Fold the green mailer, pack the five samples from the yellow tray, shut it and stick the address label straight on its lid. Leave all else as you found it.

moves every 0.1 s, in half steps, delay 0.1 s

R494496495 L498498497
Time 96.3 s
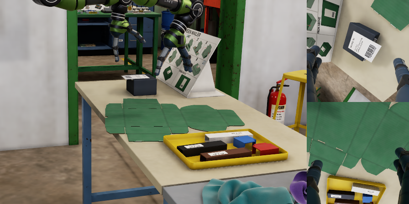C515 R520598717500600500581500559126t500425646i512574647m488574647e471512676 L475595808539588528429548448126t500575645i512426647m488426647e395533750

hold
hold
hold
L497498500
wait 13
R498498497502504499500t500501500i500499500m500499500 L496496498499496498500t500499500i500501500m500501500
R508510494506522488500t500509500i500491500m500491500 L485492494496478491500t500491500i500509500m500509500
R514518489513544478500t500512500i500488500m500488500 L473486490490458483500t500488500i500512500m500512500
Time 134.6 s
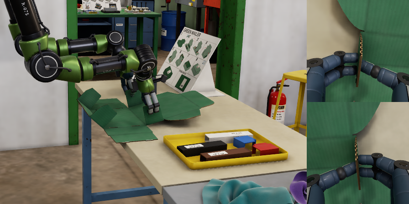C515 R500635700531595510533500406000t500493628i512507631m488507629e411582640 L480635756530595511533501406000t500508628i512494631m488493629e375582742

R473502490516500461500 L474498489513500458500
R471502492512500469500 L473500490509500468500
R470506490 L473504490
R470512490 L473508490501500492500
R470518490 L472514489
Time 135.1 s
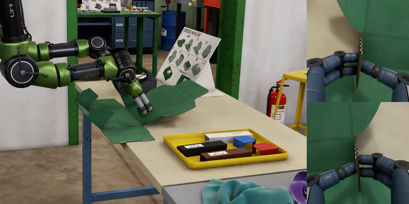C515 R496634698548586517533500406000t500493628i512507631m488508629e398584634 L475635755548586517533500406000t500508627i512494631m488493629e361584737

R467524490 L469522488t500487491i500514489m500511494
R464532489 L468528487500500500500
R464540489 L468536487i500513492m500512493
R467548490 L469544488
R474552492 L476550491
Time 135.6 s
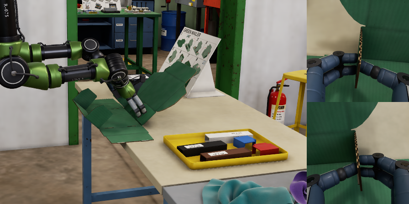C515 R489636696550585517533500406000t500495624i512509629m488509630e391584631 L469637753550585518534500406000t500507625i512493629m488492630e354584735

R481554494 L482552493
R489548498 L491546494
hold
hold
L503512500
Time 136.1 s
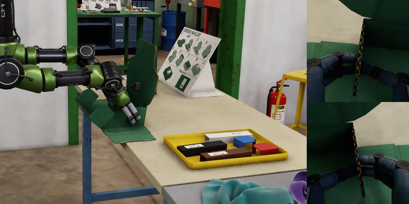C515 R486642695550585517533499406000t500496624i512509630m488510631e389584630 L466643752549585518533500406000t500506624i512492630m488492631e351584734

hold
hold
L500500500500500500500
Ri500486493m500484490
hold
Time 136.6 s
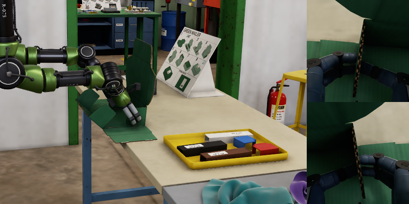C515 R487642695550585517533499406000t500496624i512509630m488510632e389584630 L467643752549585518533501406000t500506625i512492630m488492631e351584735

hold
hold
L500500500500500500500
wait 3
Lt500493496i500509495m500509494
Lt500499499i500502499m500502499
Lt500501500i500499500m500499500
Lt500502500i500498500m500498500
Lt500503500i500497500m500497499
Lt500507501i500493500m500493499
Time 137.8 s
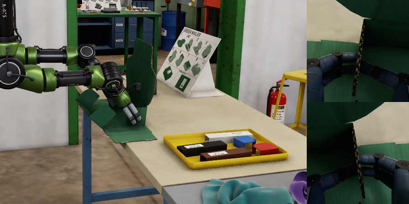C515 R487642695550585517533499406000t500496624i512509630m488510632e389584630 L467643752549585518534501406002t500509625i512490631m488489632e351584734

Lt500515503i500488500m500489499
Lt500511503i500490500
Lt500507503i500494500m500495500
hold
hold
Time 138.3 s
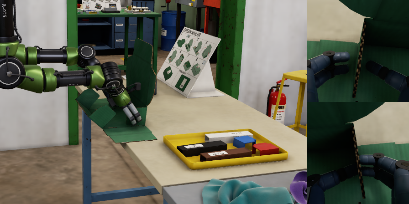C515 R487642695550585517533499406000t500496624i512509630m488510632e389584630 L467643752549585518533501406026t500522629i512479631m488479631e351584734

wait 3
L496488498492500503500
L487460492482500509500
Rt500510495m500484489 L475430486471500514500
L466414481466500518500
L456412471463500520500
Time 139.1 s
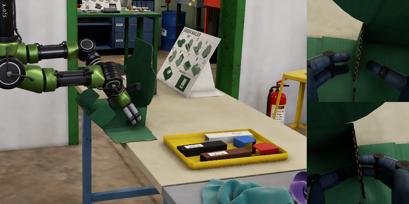C515 R487642695550585517533499406000t500496624i512509630m488510632e389584630 L464635750545589508534492406026t500522629i512479631m488479631e351584734

L442420456460498523500
L430430443459498526500
L419444435462498526500
L412460439467496522500
L403486447475494516500
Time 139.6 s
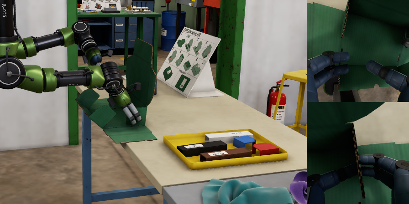C515 R487642695550585517533499406000t500496624i512509630m488510632e389584630 L450620739529594482538471412026t500522629i512479631m488479631e348584733

L403508457483492508500
L416530468490494503500
L439540478494496502500
L467544490
L494536499
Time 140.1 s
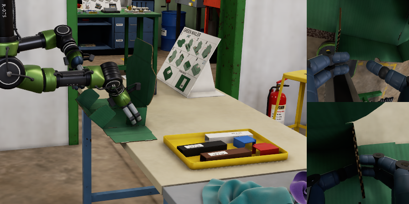C515 R487642695550585517533499406000t500496624i512509630m488510632e389584630 L432623730525593473544464417026t500522629i512479631m488479631e332580725

L519518508
L537500512
L546492518
L549492518
L552498519
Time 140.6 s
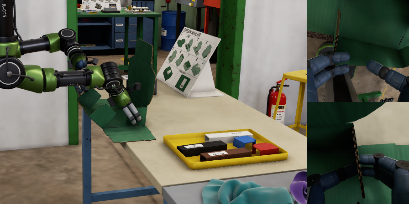C515 R487642695550585517533499406000t500496624i512509630m488510632e389584630 L438626733525593473544464418026t500522629i512479631m488479631e338582728

L550502517
L550506517
Ri500486494m500483488 L550510517
L550512517
L549514518
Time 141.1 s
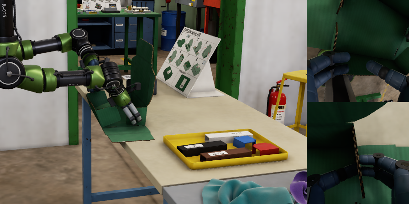C515 R487642695550585517533499406000t500496624i512509630m488510632e389584630 L448626737525593473544465418026t500522629i512480630m488479631e346583732

L546514518
L544516515
L537516512
L533518510
L530520510m500497502
